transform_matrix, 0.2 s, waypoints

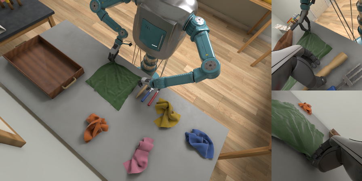R 351 -186 824, 21 0 -98, 98 0 21, 0, tips 16 43 122, 21 56 124, 5 57 123. L 400 169 840, 0 0 -100, 0 100 0, 38, tips 15 -21 124, 21 -73 125, 4 -74 126. Base. Camera 949 357 1792, -44 -20 -87, -60 79 12
right matrix: -0.004 0.978 0.211 0.351 1.000 0.004 0.002 -0.186 0.001 0.211 -0.978 0.824; gripper: 0.000; thumb: 0.016 0.043 0.122; index: 0.021 0.056 0.124; middle: 0.005 0.057 0.123
left matrix: -1.000 -0.005 -0.003 0.400 -0.005 1.000 0.005 0.169 0.003 0.005 -1.000 0.840; gripper: 0.038; thumb: 0.015 -0.021 0.124; index: 0.021 -0.073 0.125; middle: 0.004 -0.074 0.126
base: 0.000 0.000 0.000

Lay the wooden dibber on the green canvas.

right matrix: -0.004 0.977 0.211 0.351 1.000 0.004 0.002 -0.186 0.001 0.211 -0.977 0.824; thumb: 0.017 0.047 0.120; index: 0.021 0.051 0.122; middle: 0.005 0.056 0.123
left matrix: -1.000 -0.004 -0.002 0.400 -0.004 1.000 -0.004 0.169 0.002 -0.004 -1.000 0.823; thumb: 0.015 -0.020 0.124
